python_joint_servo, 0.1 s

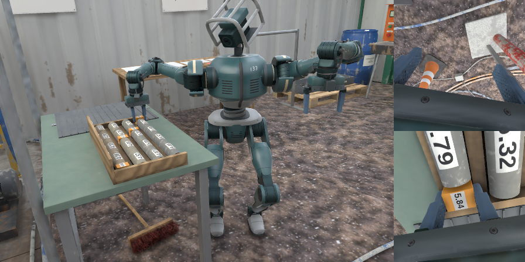R joints 82 141 -80 132 -82 90 -36, 114 -504 40, -1 0 -100, 45 -89 0, 41. L joints 122 46 -107 91 112 -97 43, 478 251 164, 0 0 -100, 0 100 0, 110. Torso joints 243. Base. Camera 1509 -188 507, -93 -2 -37, 0 100 -5
right.servo_j([1.426, 2.468, -1.397, 2.307, -1.437, 1.564, -0.620])
right.gripper.move(0.041)
left.servo_j([2.127, 0.803, -1.860, 1.581, 1.951, -1.690, 0.745])
left.gripper.move(0.110)
torso.move(0.243)
base.move(0.000, 0.000, 0.000)

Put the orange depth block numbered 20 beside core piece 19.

right.servo_j([1.429, 2.471, -1.412, 2.304, -1.440, 1.554, -0.627])
right.gripper.move(0.052)
